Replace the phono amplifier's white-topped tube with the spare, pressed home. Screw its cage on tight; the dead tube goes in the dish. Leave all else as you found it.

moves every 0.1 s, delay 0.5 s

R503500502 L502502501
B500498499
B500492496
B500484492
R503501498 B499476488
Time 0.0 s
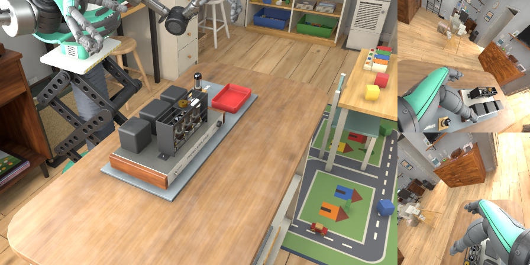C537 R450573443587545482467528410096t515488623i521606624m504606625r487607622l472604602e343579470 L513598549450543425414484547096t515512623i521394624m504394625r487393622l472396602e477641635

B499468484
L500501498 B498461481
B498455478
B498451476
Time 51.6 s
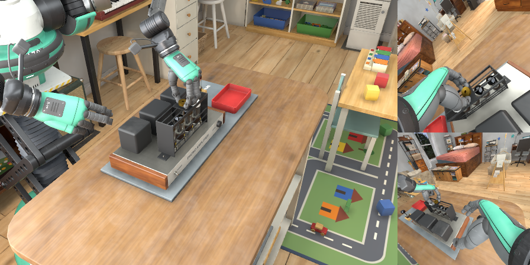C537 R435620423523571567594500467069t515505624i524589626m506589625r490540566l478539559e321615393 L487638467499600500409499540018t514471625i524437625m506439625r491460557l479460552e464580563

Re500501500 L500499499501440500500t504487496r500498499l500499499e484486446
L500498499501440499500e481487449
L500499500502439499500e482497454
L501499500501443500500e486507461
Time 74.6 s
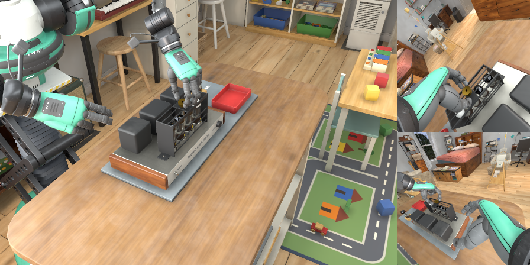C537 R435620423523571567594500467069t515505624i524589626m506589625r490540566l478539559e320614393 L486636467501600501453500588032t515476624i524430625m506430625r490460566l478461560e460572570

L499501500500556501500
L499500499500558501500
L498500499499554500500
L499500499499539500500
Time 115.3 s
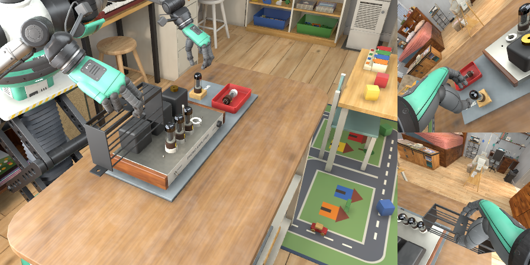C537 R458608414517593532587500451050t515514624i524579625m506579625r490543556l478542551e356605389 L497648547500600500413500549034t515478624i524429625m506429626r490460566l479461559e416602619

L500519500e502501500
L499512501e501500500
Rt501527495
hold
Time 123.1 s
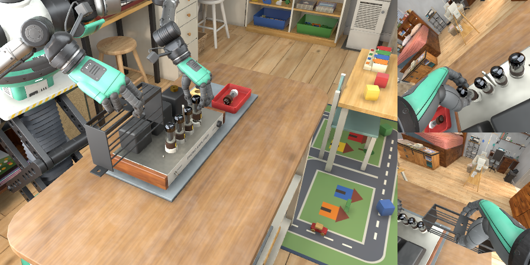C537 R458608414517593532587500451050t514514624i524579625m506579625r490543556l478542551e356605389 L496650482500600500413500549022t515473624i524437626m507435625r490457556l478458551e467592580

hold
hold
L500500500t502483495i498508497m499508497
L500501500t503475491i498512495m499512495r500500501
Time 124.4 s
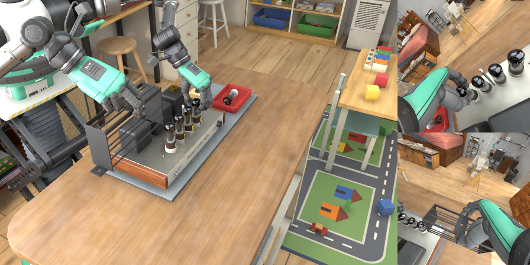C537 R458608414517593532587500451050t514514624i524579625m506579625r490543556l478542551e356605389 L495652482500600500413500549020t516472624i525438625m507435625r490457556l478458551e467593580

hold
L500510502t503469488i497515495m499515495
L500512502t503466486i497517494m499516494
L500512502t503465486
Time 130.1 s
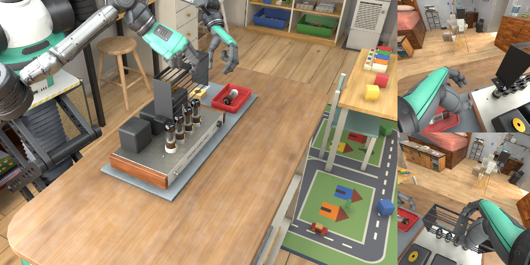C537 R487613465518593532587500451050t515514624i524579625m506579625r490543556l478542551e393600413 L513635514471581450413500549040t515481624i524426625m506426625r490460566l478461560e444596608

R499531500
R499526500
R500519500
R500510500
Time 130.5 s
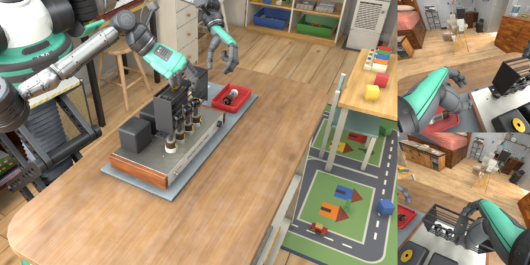C537 R486626465518593532587500452050t515514624i524579625m506579625r490543556l478542551e391606411 L513635514471582450413500549040t515481624i524426625m506426625r490460566l478461560e444596608

hold
hold
hold
hold
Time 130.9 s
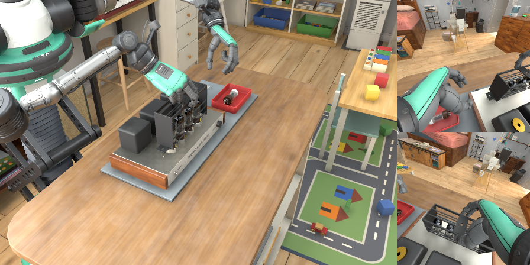C537 R486637465518593532587500452050t515514624i524579625m506579625r490543556l478542551e389612411 L513635514471582450413500549040t515481624i524426625m506426625r490460566l478461560e444596608

hold
hold
R500500501
R500501502
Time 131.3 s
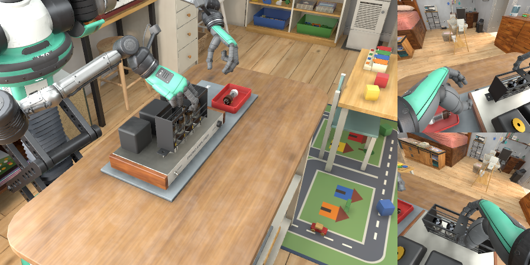C537 R486638465518593532587500452050t515514624i524579625m506579625r490543556l478542551e389613411 L513635514471582450413500549040t515481624i524426625m506426625r490460566l478461560e444596608

R500503502
R500504501
R499505500
R499505500
R499504500
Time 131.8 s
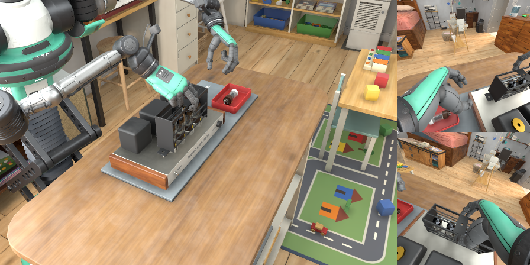C537 R486639466518593532587500452050t515514624i524579625m506579625r490543556l478542551e389613411 L513635514471582450413500549040t515481624i524426625m506426625r490460566l478461560e444596608

R500504500
R500504500
R499504500
hold
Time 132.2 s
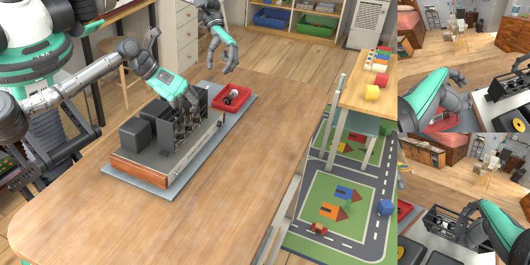C537 R486641466518593532587500452050t515514624i524579625m506579625r490543556l478542551e389614411 L513635514471582450413500549040t515481624i524426625m506426625r490460566l478461560e444596608

hold
hold
hold
hold
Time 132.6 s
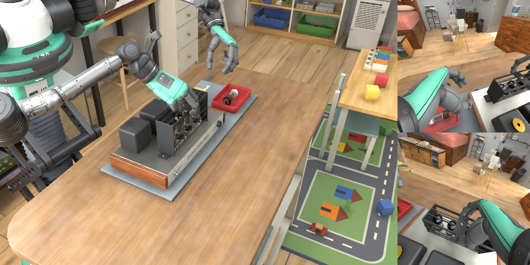C537 R486643466518593532587500452050t515514624i524579625m506579625r490543556l478542551e389615411 L513635514471582450413500549040t515481624i524426625m506426625r490460566l478461560e444596608

hold
R500500500500501501500t501514498i499493499m500493498 Lt500498500i500501500m500502500
Rt499500500i500499500m500499500 Lt500492499i500504500m500504499r500500499l501499499
Rt500499500i500501500m500501500 Lt500497500i500501500m500502500r501500500l501500500
R500500500500501500500t500499500i500502500m500502500 Lt500501500m500499500
Rt501499500i500503500m500502500 Lr500500501
R499498500500501500500t500498500i500503500m500503500
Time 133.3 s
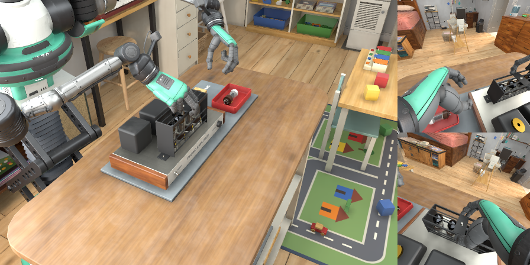C537 R486643466518593532587500451051t515513624i524579625m506579625r490543556l478542551e389615412 L513635514472582450413500549040t515480624i524426625m506426625r490460566l478461560e444596608

R499488499t501493500i500507500m500506500r500498503l501499503
R498476497t500495500i500505500r500497504
R493467492501499500500t501497500r500498506l501498506
R485466485503499499500 L498499499
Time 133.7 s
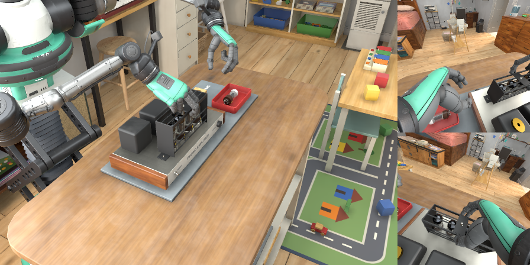C537 R486643466518593531587500450055t514511624i524581625m506581625r490543556l478542551e389615412 L513635514472582450413500549036t515478624i524427625m506427625r491460566l479461560e444596608

R474473475505498498500t500501500e474501474 L491499496504500499500
R464482466508496497500t500501500r500500502l500500502e459510466 L482499492508500496500e496504503
R458488461509495496500r500500502l500500502 L473498489512500494500
R456490460510495496500r500500502 L467497486514500492500
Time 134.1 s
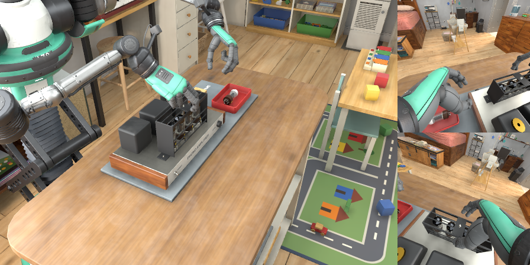C537 R485634464518593532587500450066t515506624i524587625m506587625r490540561l479540555e389611410 L513635514471581450413500549038t515479624i524427625m506426625r490460566l479461560e444596608

R456490460510495496500r500500502l500500502 L463497485516500492500
R457491461510495496500r500500502 L462498484516501492500
R457491461510494496500 L463498484516501492500
R457492461510494496500 L464498484516500491500
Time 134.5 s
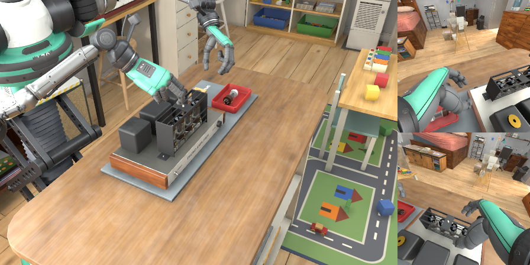C537 R472627454521589541589501454066t515506624i524587625m506587625r490540564l478539558e374613399 L507635512475587457413500549038t515479624i524427625m506426625r490460566l479461560e442597609

R458492461510495496500 L464498485515500492500
R461492463509495497500 L466499486514500492500
R468493470508496498500 L473499489512500494500
R477494478506497498500 L481500492509501496500
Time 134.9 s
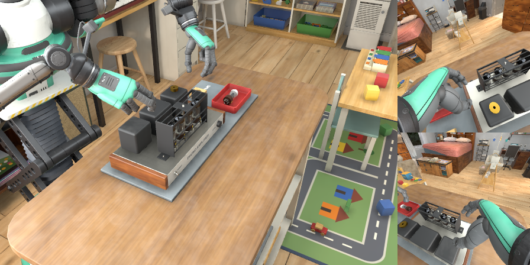C537 R455623439523581554592501460065t515507624i524587625m506587625r490540566l478539560e349615389 L493635507487596477413500549038t515480624i524427625m506426625r490460566l479461560e443596608

R488497488 L491500496
hold
L500500501500500500500
R500500500
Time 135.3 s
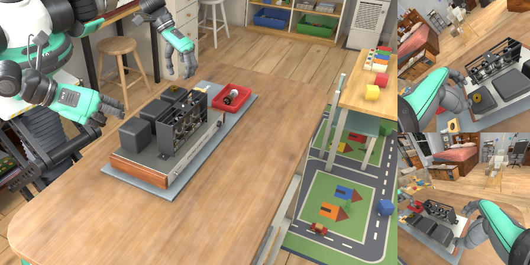C537 R439619426524573565594500466065t515507624i524587625m506587625r490540566l478539560e325612388 L480634502499600496413501549038t515480624i524427625m506426625r490460566l479461560e451594602

L500500500
hold
hold
hold
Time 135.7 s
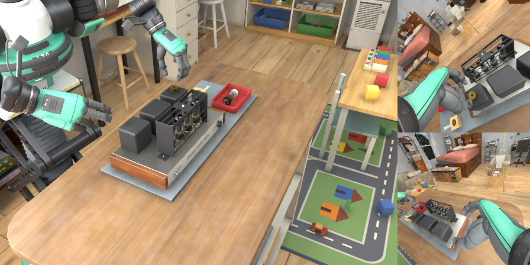C537 R436618423524571567594500467065t515507624i524587625m506587625r490540566l478539560e321611389 L477634502500600500413501549038t515480624i524427625m506426625r490460566l479461560e453593600

hold
L500507500
L500515500
L500521500
L501520500
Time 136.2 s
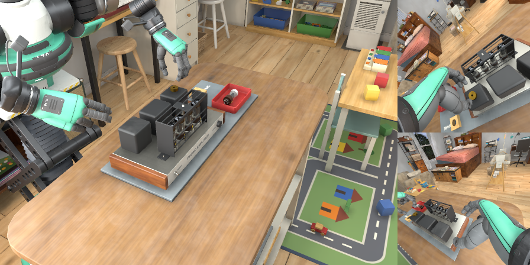C537 R436618423524571567594500467065t515507624i524587625m506587625r490540566l478539560e320611389 L477634502500600500413500549038t515480624i524427625m506426625r490460566l479461560e453593600

L500516500
L500512501
L500507501
hold
L500500500
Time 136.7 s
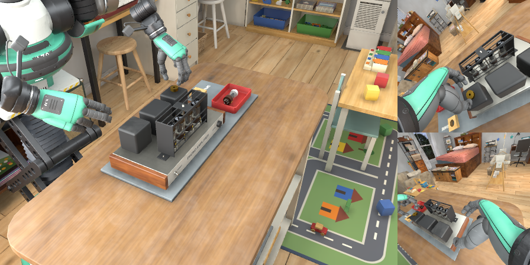C537 R436618423524571567594500467065t515507624i524587625m506587625r490540566l478539560e320611389 L478640502500600500413500549038t515480624i524427625m506426625r490460566l479461560e453594600

hold
hold
hold
hold
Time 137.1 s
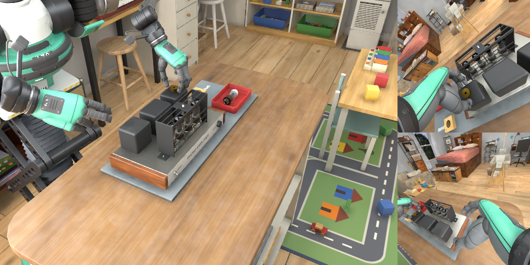C537 R436618423524571567594500467065t515507624i524587625m506587625r490540566l478539560e320611389 L478645502500600500413500549038t515480624i524427625m506426625r490460566l479461560e453595600

hold
L500501500t500495500i500505500m500505500
hold
L500501500i500505500m500505500
Lt500496500i500505500m500505500
Lt500497500i500505500m500505500
Lt500497500i500505500m500505500
Lt500496500i500505500m500505500
Lt500501500i500505500m500501500
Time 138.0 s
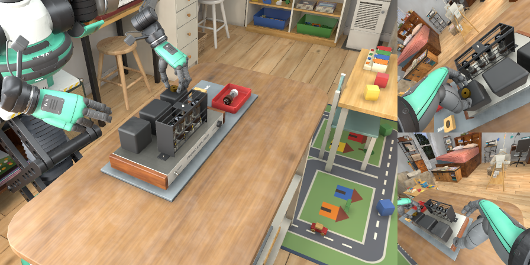C537 R436618423524571567594500467065t515507624i524587625m506587625r490540566l478539560e320611389 L478645502500600500413500549030t515476624i524431625m506431625r490460566l479461560e453595600

Li500505500
Li500506500
Lt500495499i500501499m500503499r500500499
Lt501489498i499501499m500505499r500500497l500499498
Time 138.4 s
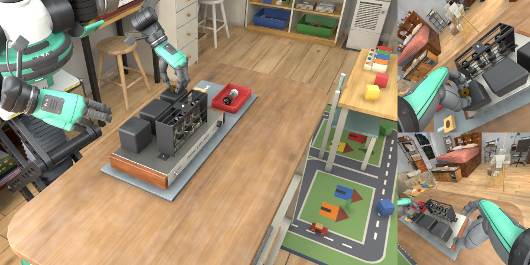C537 R436618423524571567594500467065t515507624i524587625m506587625r490540566l478539560e320611389 L478645502500600500413500549021t515473624i524437625m506436626r490460566l479461560e453595600

Lt501490498m500504499l500500497
Lt501491498i499503499r500500497
Lt500491498i499504499m500505498r500500497l501500497
Lt500490498m500506498r500500497
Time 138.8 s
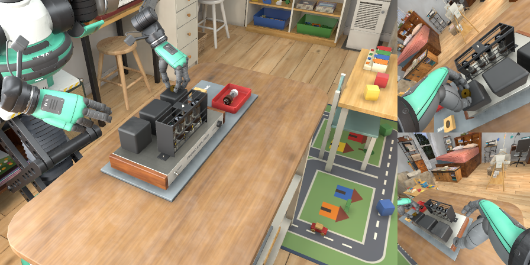C537 R436618423524571567594500467065t515507624i524587625m506587625r490540566l478539560e320611389 L478645502500600500413500549021t515475624i524442626m506436626r490460566l479461560e453595600

Lr500500497l501499498
Lr500500497l500499498
Li500505498l500500498
Lm500506497r500499497l500500498
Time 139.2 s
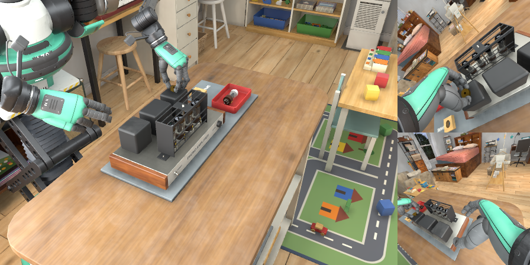C537 R436618423524571567594500467065t515507624i524587625m506587625r490540566l478539560e320611389 L478645502500600500413500549018t516472624i523440625m506437626r490460563l479461557e453595600

L500498500
L500487500
L500473500500499500500i499503499m500505498r500499499l500499499
L500461498500497500500
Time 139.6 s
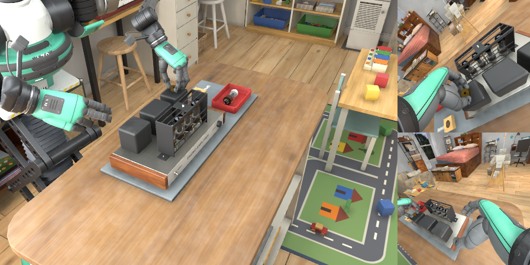C537 R436618423524571567594500467065t515507624i524587625m506587625r490540566l478539560e320611389 L478645502500600500413500549018t516471624i523440626m506437626r490460560l479460554e453595600

L500458496500493500500
L503469488500481500500t500489497i499504499r499499499l500499499e526486472
L505484481501469500500t500488497m499506498e537483453
L507494476501462500500t500486496i499505498m499507497r499499499e540483441
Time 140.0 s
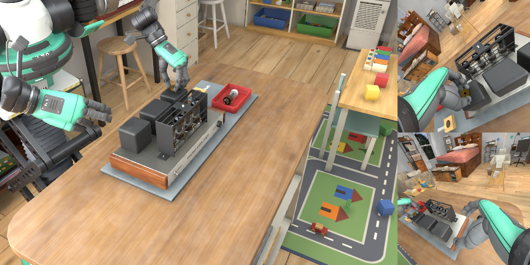C537 R436618423524571567594500467065t515507624i524587625m506587625r490540566l478539560e320611389 L478642502500600500413500549018t516472625i524441625m506437625r490459557l479460552e453594600

L506499476501460500500i499506498m500508497e534486439
L506500476500459500500t501486496m500508497e526484436
L506500477500459500500e518476439
Re500500500 L505501477501460500500e509467441
